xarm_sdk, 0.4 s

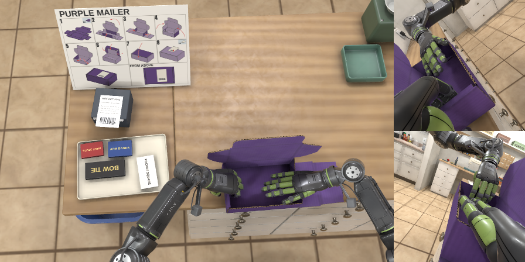R 442 -62 908, -25 39 -89, 13 92 37, 29, tips 55 104 74, 27 144 97, 4 154 102, -17 142 101, -40 123 86. L 471 146 933, -1 -6 -100, 4 100 -6, 30, tips 15 -24 124, 21 -70 125, 4 -70 125, -13 -70 122, -28 -72 109. Base. Camera 157 265 2286, 37 -3 -93, -7 -100 0
right.set_servo_cartesian([442.5, -61.8, 907.9, 157.5, -16.3, 178.9])
right.set_gripper_position(260)
right.move_thumb(55.3, 104.2, 74.3)
right.move_index(26.9, 143.6, 96.8)
right.move_middle(4.3, 153.5, 101.8)
right.move_ring(-17.1, 141.9, 101.4)
right.move_little(-40.0, 122.8, 85.5)
left.set_servo_cartesian([471.1, 146.0, 933.0, -176.4, -0.4, 177.5])
left.set_gripper_position(268)
left.move_thumb(15.1, -24.4, 124.4)
left.move_index(20.7, -69.6, 125.4)
left.move_middle(3.8, -69.8, 125.1)
left.move_ring(-12.8, -69.9, 121.7)
left.move_little(-27.7, -72.2, 109.1)
base.move(0.0, 0.0, 0.0)

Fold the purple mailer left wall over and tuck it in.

right.set_servo_cartesian([441.9, -62.2, 905.4, 157.5, -16.8, 179.0])
right.set_gripper_position(277)
right.move_thumb(58.3, 102.2, 74.3)
right.move_index(27.1, 143.2, 96.6)
right.move_middle(4.2, 153.4, 101.8)
right.move_ring(-17.3, 145.0, 97.3)
right.move_little(-40.0, 122.8, 84.5)
left.set_servo_cartesian([470.5, 142.0, 944.5, -179.1, -0.4, 177.5])
left.set_gripper_position(306)
left.move_thumb(15.2, -21.9, 124.3)
left.move_index(20.7, -71.7, 125.4)
left.move_middle(3.8, -71.9, 125.1)
left.move_ring(-12.8, -72.0, 121.6)
left.move_little(-27.7, -74.2, 109.0)
base.move(-0.1, 0.0, 0.0)
